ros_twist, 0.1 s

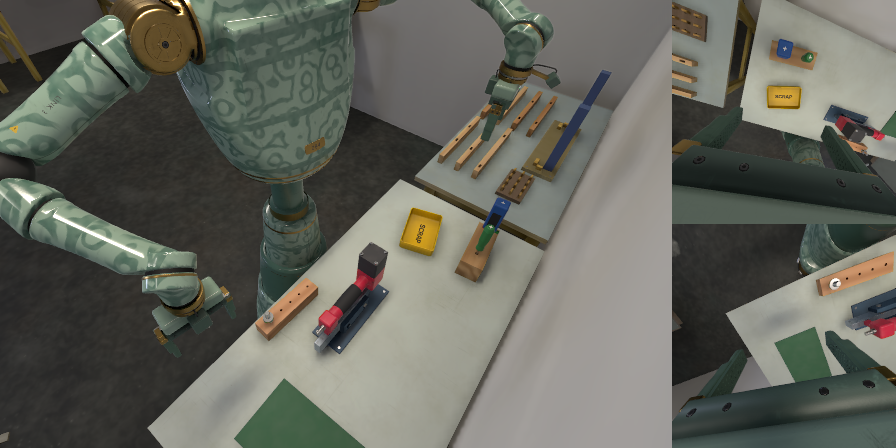R 287 -412 286, 0 0 -100, 0 100 0, 110. L 369 399 460, 1 -3 -100, 27 -96 4, 110. Base. Camera 682 -433 968, -48 45 -75, 67 74 2

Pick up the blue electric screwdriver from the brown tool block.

right_twist: {linear: {x: 0.000, y: 0.000, z: 0.000}, angular: {x: 0.00, y: 0.00, z: 0.00}}
right_gripper: {position: 0.110}
left_twist: {linear: {x: 0.001, y: 0.027, z: 0.000}, angular: {x: 0.00, y: 0.00, z: 0.00}}
left_gripper: {position: 0.110}
cmd_vel: {linear: {x: 0.000, y: 0.000}, angular: {z: 0.00}}
